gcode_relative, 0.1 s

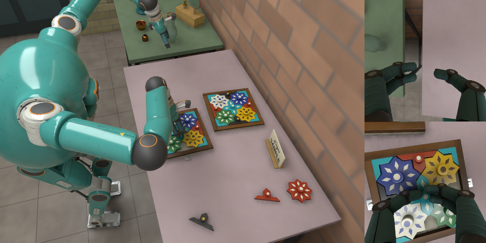R 483 -118 871, 36 -11 -93, -1 -99 12, 7, tips 0 -14 130, 12 6 128, -12 14 132. L 477 334 965, 30 15 -94, 10 -99 -12, 30, tips 0 24 129, 12 -23 131, -12 -23 130. Camera 386 -784 1742, 9 63 -77, 99 -14 1

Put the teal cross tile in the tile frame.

T1 G91 G1 X-0.1 Y-0.2 Z-0.6 A0.0 B0.0 C-0.5 S0.0
T2 G91 G1 X0.0 Y0.0 Z0.0 A0.0 B0.0 C0.0 S29.9
